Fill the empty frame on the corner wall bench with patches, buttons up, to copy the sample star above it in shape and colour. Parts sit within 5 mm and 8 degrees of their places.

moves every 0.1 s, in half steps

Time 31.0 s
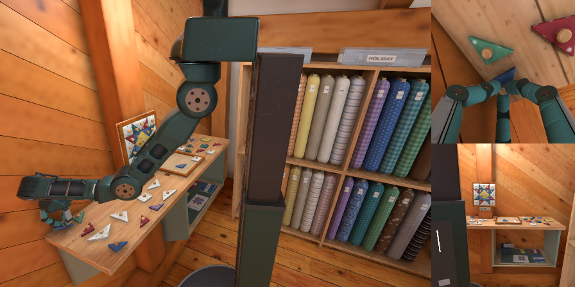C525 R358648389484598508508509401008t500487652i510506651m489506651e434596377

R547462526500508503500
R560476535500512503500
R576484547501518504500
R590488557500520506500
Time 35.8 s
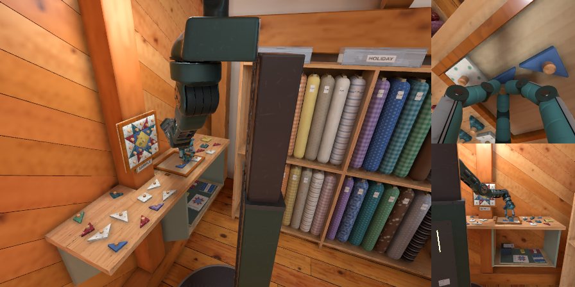C525 R459649514508598516400508499007t500487652i510506651m489506652e462585445

R500502500t500507497i493495496m508495496
R500500500499502499500t500501500i500500501m501500500
Rt500499500i501500500m499500500
R500498500500498500500t500499500i501501500m499501500
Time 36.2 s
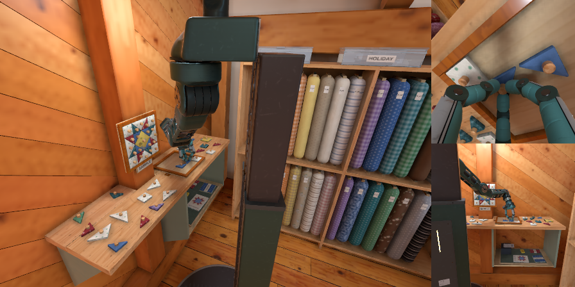C525 R459649514508598515400508499011t500485652i511506651m488507653e462584445

R500496500t500498499i502501499m498501499
R501490499t500498499i503501500m498501499
R501480499t500491500i509505501m492504500
R500472500t500490500i509505501m491505500
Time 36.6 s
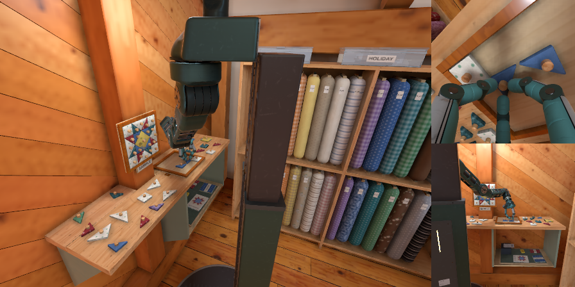C525 R459646514508598516400508498022t500480652i516509652m483510652e462585444

R499466499500502503500t500492501i508504501
R499468499502504506500m496502500
R497476497506506513500
R496484496509508519500
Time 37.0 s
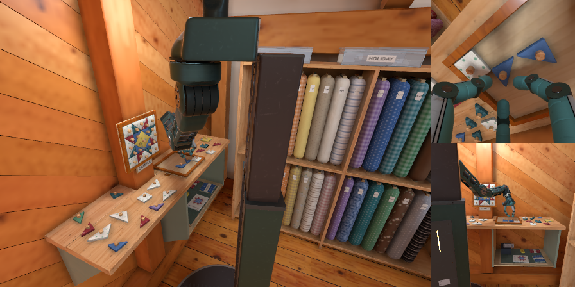C525 R458641514502598518400502502034t500474653i522512652m478513652e464587443

R492490491513510526500
R487492485515512529500
R482494476518512532500
R476494470518514532500
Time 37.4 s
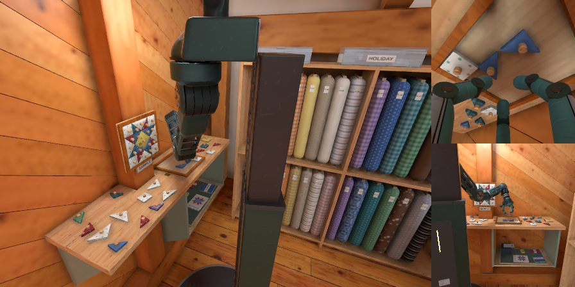C525 R455639511483594530403480509034t500474653i522513652m478513652e468595436

R474496462519514531500
R470500454519516531500
R468502446518518529500
R465502440518518529500
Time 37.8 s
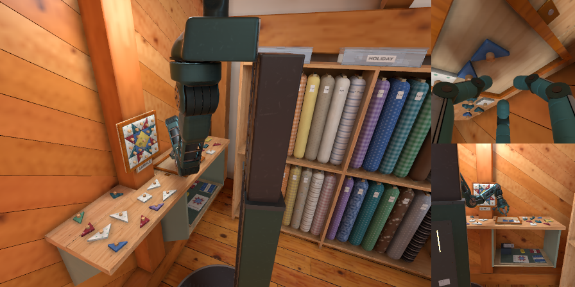C525 R448638501469583546411458516034t500474653i522513652m478513652e473605422

R463504431515520529500
R464506423512522529500
R463504416510524529500
R463504410508524530500
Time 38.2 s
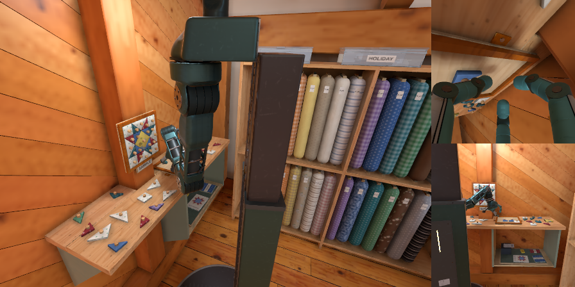C525 R440639485461571559425438525034t500474653i522513652m478513652e477612404

R463502404505524530500
R462502400503526527500
R461502398500528527500
R461504398497528527500
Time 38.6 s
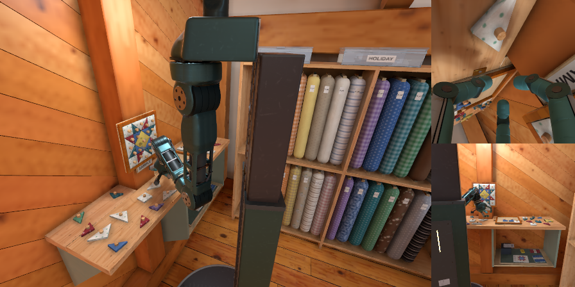C525 R432639464461562568445425537034t500474653i522513652m478513652e485615388

R461504398493528528500
R459502400491528526500
R458502404490528525500
R456502411487528525500
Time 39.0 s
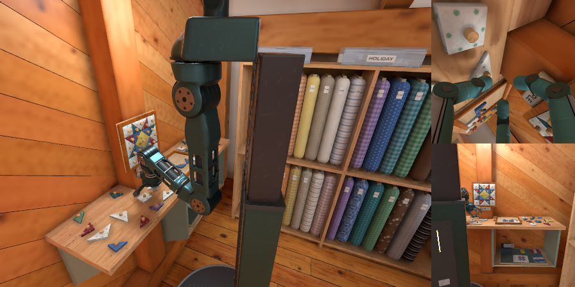C525 R423639443465559573469420550034t500474653i522513652m478513652e492614382

R451502420483528523500
R446502427482528522500
R442502434479528519500
R440502438479528516500
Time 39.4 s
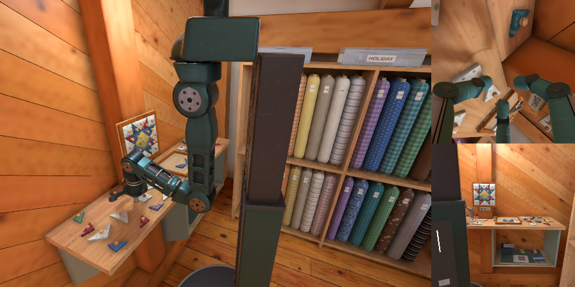C525 R413640428471564571492424565034t500474653i522513652m478513652e489615384

R441500445477528513500
R442500447474528513500
R446500449472526511500
R449500452471526507500
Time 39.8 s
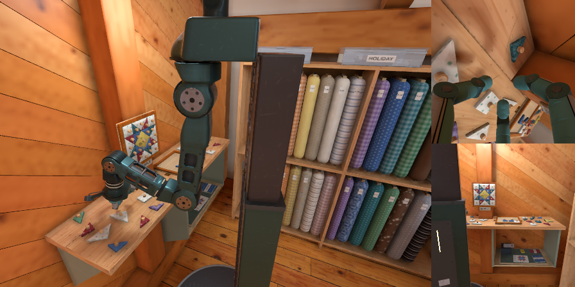C525 R401640417480574564512437577034t500474653i522513652m478513652e476614386

R452498455471526504500
R456498456470524502500
R460500455469522501500
R464500457467522499500
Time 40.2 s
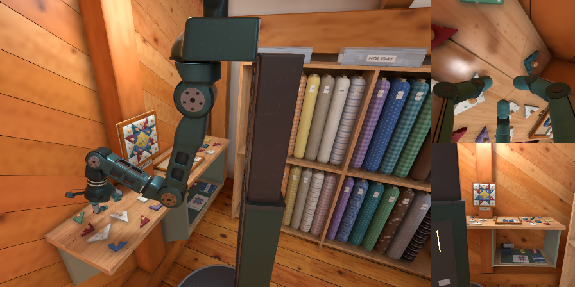C525 R393640408488585551526453584034t500474653i522513652m478513652e464611387

R466500458467522499500
R470500460466522501500
R473502460466522501500
R474506462467522499500
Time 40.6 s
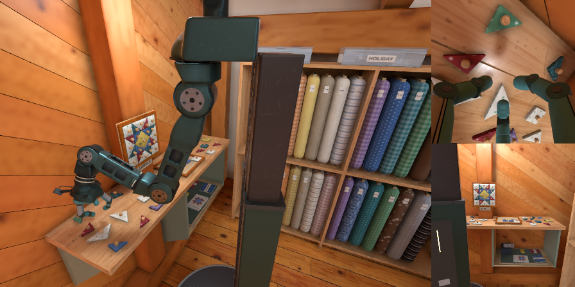C525 R386641397496596528542476588034t500474653i522513652m478513652e456609389

R474510462466520498500
R477510462467520499500
R480510465470518500500
R485508471476516500500
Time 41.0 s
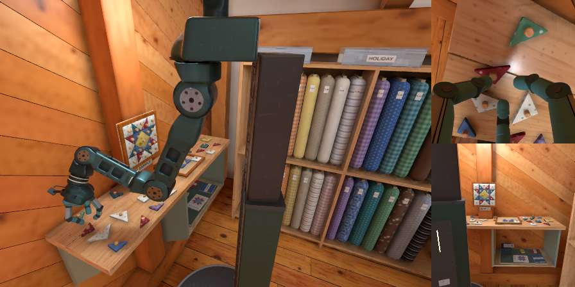C525 R382643389500600507554494584034t500474653i522513652m478513652e453607390

R490506480483512499500
R494504487490506501500
R498502494496502501500
hold
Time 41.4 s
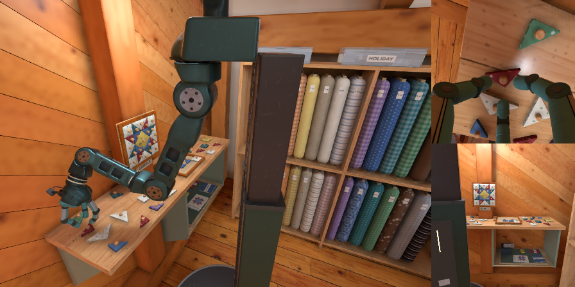C525 R381644387500600500557500582034t500474653i522513652m478513652e453607390

hold
R501518501t500506499i496498500m504498500
R503536500t500512499i491495500m509495500
R503540500t500512500i490494500m510494500
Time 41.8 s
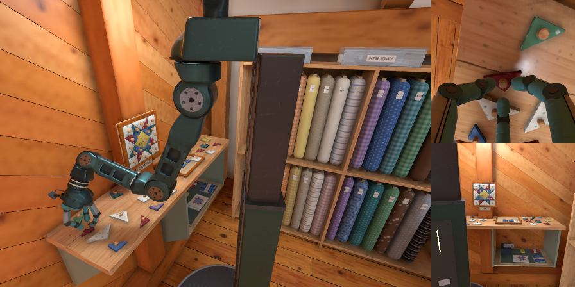C525 R381649387500600501557500582021t500482652i517510653m483510652e454608390

R500532500t500502500i498499500m502499500
R499520499t500504498i494496497m506497497
R500510500t500502500i498499500m502499500
Rt500501500i498499499m502499499
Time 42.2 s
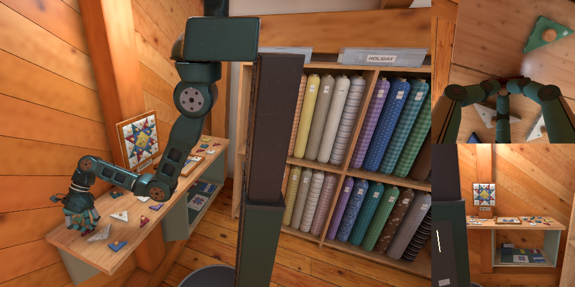C525 R381652387499600501557500582011t500487651i512507652m488507651e455608390

Rt500505498i492496496m507496496
Rt500510495i486492492m514492492
R500500500t500511494i485491490m514492491
R501488499i485492491
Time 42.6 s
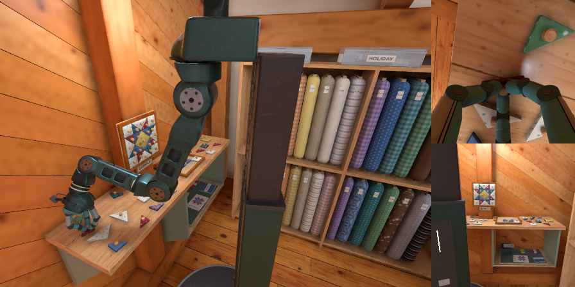C525 R381652387500600501557500582008t500488650i511506651m489506650e455608390

R503474500
R508460506499502501500t500509495m513493492
R519454515499506501500
R537462526500510500500
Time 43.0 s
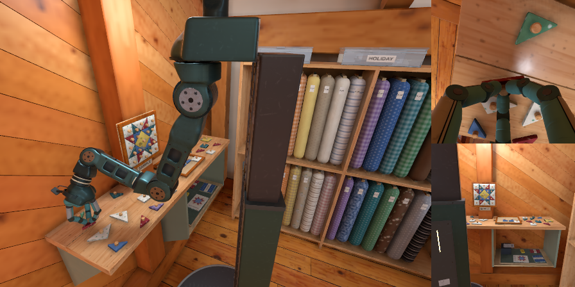C525 R384643389499600500559501580008t500488650i511506651m489506650e455608391

R554474537501514501500
R575482551501520504500
R588486561501524504500
R597492564501524504500
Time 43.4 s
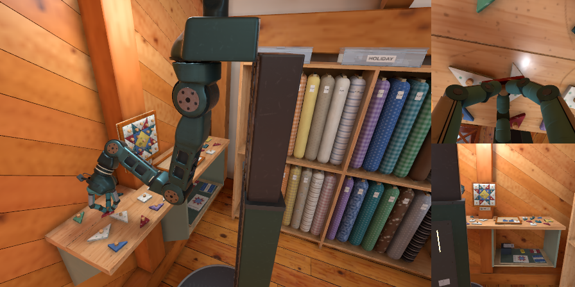C525 R400640400495600501571503571008t500488650i511506651m489506650e468612391

R597496564502526506500
R595498565502526506500
R595498565504526504500
R595500568504528504500
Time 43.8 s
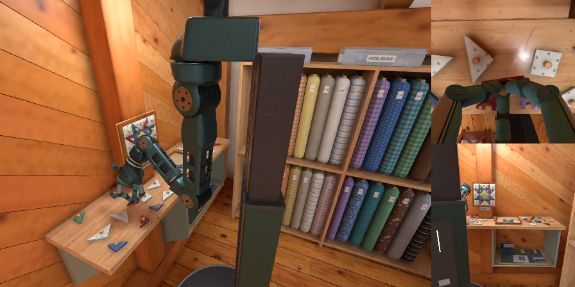C525 R420639413491600503582506556008t500488650i511506651m489506650e484615387

R592500571503528503500
R583500579504530502500
R574500587503530500500
R562502597503530500500
